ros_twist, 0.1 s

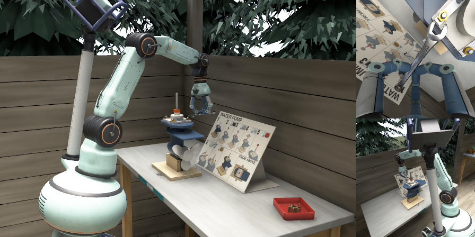R 477 88 991, 1 -12 -99, -21 97 -12, 7, tips 0 -19 134, 6 4 132, -6 4 133. Base. Camera -430 -1376 1313, 46 87 -20, 88 -47 0

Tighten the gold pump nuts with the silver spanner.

twist: {linear: {x: 0.000, y: 0.000, z: 0.000}, angular: {x: 0.00, y: 0.00, z: 0.00}}
gripper: {position: 0.000}
thumb: {thumb_x: 0.000, thumb_y: 0.000, thumb_z: 0.000}
index: {index_x: 0.000, index_y: 0.000, index_z: 0.000}
middle: {middle_x: 0.000, middle_y: 0.000, middle_z: 0.000}
cmd_vel: {linear: {x: 0.000, y: 0.000}, angular: {z: 0.00}}
